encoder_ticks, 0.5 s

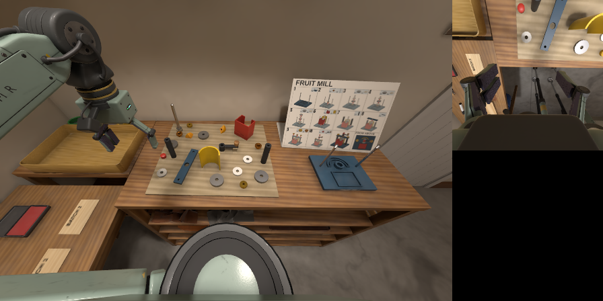R joints -102 111 65 111 -119 -104 -17, 524 258 1033, 0 1 -100, 0 -100 -1, 104. Torso joints 611. Base. Head 0 49. Camera 234 0 1338, 66 0 -75, 0 -100 0
884,3315,2783,3311,689,860,1851,104,611,0,0,2048,2049,2601

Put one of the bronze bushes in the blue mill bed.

1047,3314,2815,3373,689,919,1646,92,611,0,0,2048,2049,2600
